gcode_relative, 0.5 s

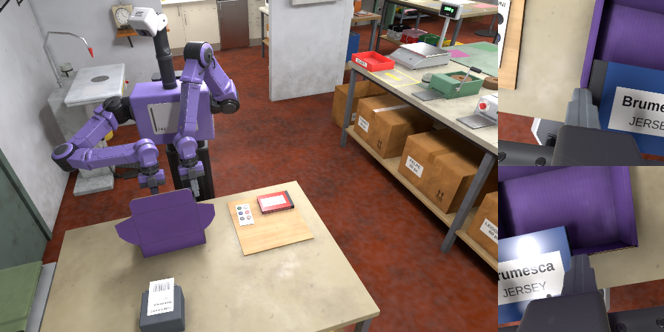R 440 -77 127, 29 3 -96, 15 -99 2, 0. L 413 77 126, 29 7 -96, 17 -99 -3, 0. Base. Camera 1404 217 962, -80 6 -59, 11 99 -4

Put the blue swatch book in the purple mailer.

T1 G91 G1 X71.1 Y-16.7 Z-17.4 A0.0 B0.0 C0.0 S0.3
T2 G91 G1 X72.4 Y-16.4 Z-17.7
